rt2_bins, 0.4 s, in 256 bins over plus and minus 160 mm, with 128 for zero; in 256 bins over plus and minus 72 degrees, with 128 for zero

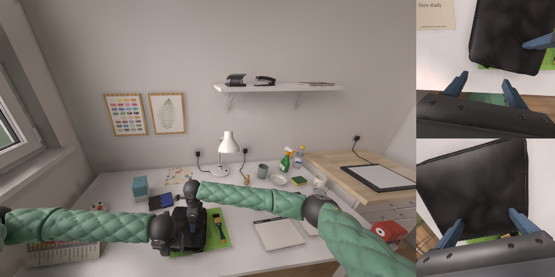R 643 159 78, -1 0 -100, 99 11 -1, 100. L 485 218 98, 20 2 -98, 11 -99 0, 76. Base. Camera 151 17 790, 89 13 -43, 14 -99 0

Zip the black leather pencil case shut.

0 128 128 128 128 128 128 22 132 129 101 129 127 127 181 128 128 128
